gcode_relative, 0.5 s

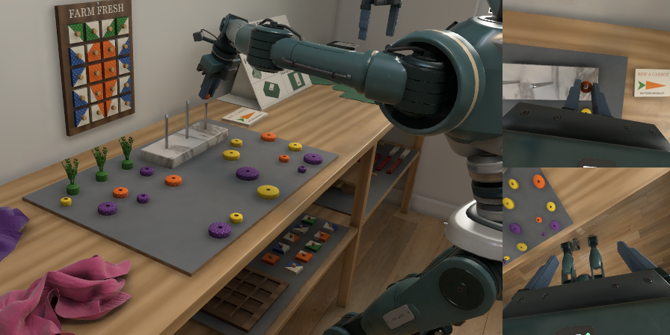R 396 -130 1143, 0 0 -100, 0 -100 0, 110. L 707 178 947, 42 7 -91, 16 -99 0, 21. Base. Camera -382 1031 1366, 66 -63 -42, -67 -74 6

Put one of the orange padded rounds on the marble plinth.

T2 G91 G1 X-0.6 Y-1.0 Z-19.2 A0.0 B0.0 C0.0 S0.0
